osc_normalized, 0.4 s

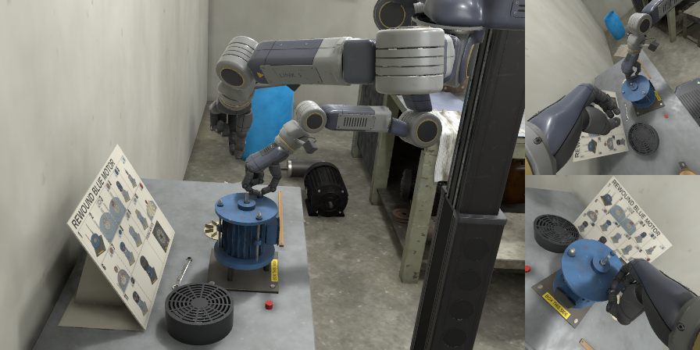R 398 -60 193, 5 1 -100, 96 26 5, 1, tips 15 35 107, 19 55 109, 7 45 63, -10 43 56, -22 42 51. L 446 194 423, 0 0 -100, -16 99 0, 3, tips 15 -38 125, 23 -55 125, 6 -56 125, -10 -40 66, -21 -39 59. Base. Camera 406 1308 898, -1 -90 -43, -100 -2 5

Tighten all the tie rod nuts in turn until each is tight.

[0.000, -0.005, 0.007, 0.000, 0.000, 0.000, 0.96, -0.050, -0.163, 0.094, -0.042, 0.153, 0.122, 0.000, 0.000, 0.000, 0.000, 0.000, 0.000, 0.000, 0.000, 0.000, 0.001, -0.002, 0.000, 0.000, 0.000, 0.000, 0.94, 0.000, 0.000, 0.000, 0.000, 0.000, 0.000, 0.000, 0.000, 0.000, 0.000, 0.000, 0.000, 0.000, 0.000, 0.000, 0.000, 0.000, 0.000]
